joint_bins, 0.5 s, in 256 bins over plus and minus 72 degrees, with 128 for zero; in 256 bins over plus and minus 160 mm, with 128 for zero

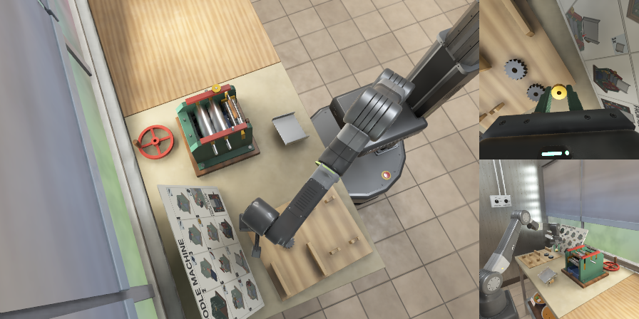R joints -29 52 52 0 76 -39, 659 252 70, 0 0 -100, 93 -38 0, 28. Torso joints 291. Base. Camera 729 362 1144, -9 -30 -95, -93 37 -3

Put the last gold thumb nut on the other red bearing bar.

135 118 133 127 133 85 0 128 128 128 128
